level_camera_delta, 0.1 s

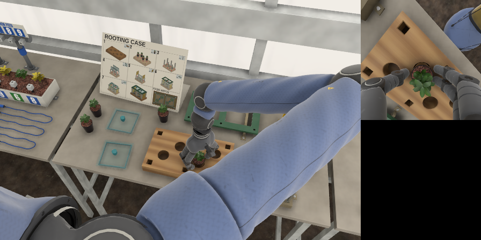R 67 1047 612, 0 100 0, -90 0 -44, 57, tips 0 -40 177, 15 40 178, -15 40 178. Base. Camera 1111, -1 79 61, 100 1 0

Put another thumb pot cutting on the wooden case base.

R500500499500500500508t500495500i500504500m500503500 B500500500
